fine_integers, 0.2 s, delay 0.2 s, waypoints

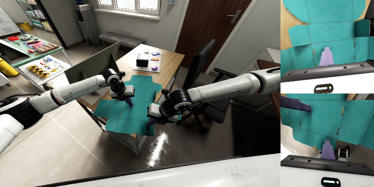R 345 -80 826, 8 36 -93, -19 -91 -37, 0. L 497 9 816, 8 -27 -96, -19 -95 25, 0. Base. Head -7 50. Camera 146 -9 1332, 64 -8 -76, -12 -99 0
34471,-7992,82573,-27497,2826,-594,0,49693,927,81642,28581,-2609,1492,0,0,0,0,-1210,8692

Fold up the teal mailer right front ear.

34224,-9448,85430,-28323,2916,-482,0,49514,1013,80933,28619,-2580,1396,11,-2,-2,-1,-1209,8689
